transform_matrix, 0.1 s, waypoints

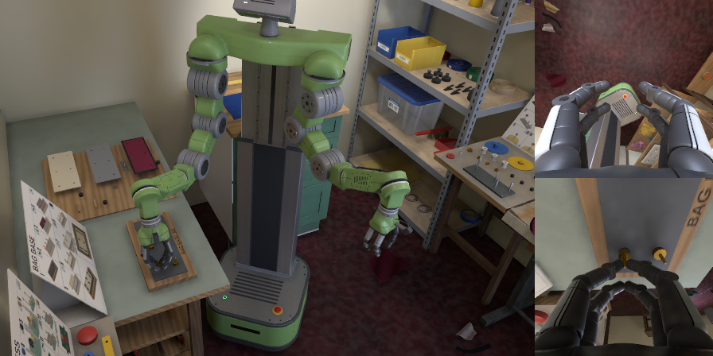R 560 -197 885, 18 16 -97, -65 76 0, 1, tips 18 -7 147, 18 10 147, -18 7 146, -18 -6 146. L 326 472 945, 0 0 -100, 85 -52 0, 40, tips 18 28 147, 18 -28 146, -18 -28 146, -18 28 146. Base. Camera 1493 362 2031, -78 -18 -60, -26 97 4
right matrix: -0.738 -0.649 0.182 0.560 -0.630 0.760 0.156 -0.197 -0.240 0.000 -0.971 0.885; gripper: 0.001; thumb: 0.018 -0.007 0.147; index: 0.018 0.010 0.147; middle: -0.018 0.007 0.146; ring: -0.018 -0.006 0.146
left matrix: 0.524 0.852 0.004 0.326 0.852 -0.524 0.000 0.472 0.002 0.003 -1.000 0.945; gripper: 0.040; thumb: 0.018 0.028 0.147; index: 0.018 -0.028 0.146; middle: -0.018 -0.028 0.146; ring: -0.018 0.028 0.146
base: 0.000 0.000 0.000

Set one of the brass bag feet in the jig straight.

right matrix: -0.739 -0.649 0.183 0.560 -0.630 0.761 0.156 -0.198 -0.240 0.000 -0.971 0.881; gripper: 0.000; thumb: 0.018 -0.002 0.145; index: 0.018 0.004 0.144; middle: -0.018 0.004 0.145; ring: -0.018 -0.003 0.145
left matrix: 0.527 0.850 -0.006 0.326 0.850 -0.527 -0.002 0.472 -0.005 -0.004 -1.000 0.944
base: 0.000 0.000 0.001
